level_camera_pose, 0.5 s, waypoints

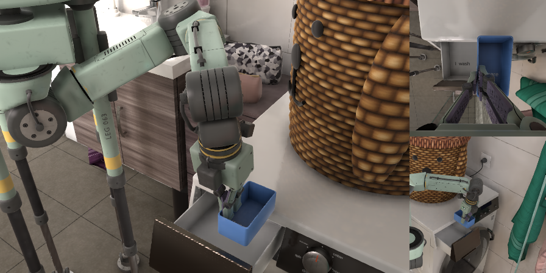R 36 474 489, 11 98 16, 82 0 -57, 2. Camera 1379, -1 56 83, 100 1 0
R509619372511598516582500443002

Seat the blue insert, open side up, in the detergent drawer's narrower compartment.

R509637373510598516582500443000
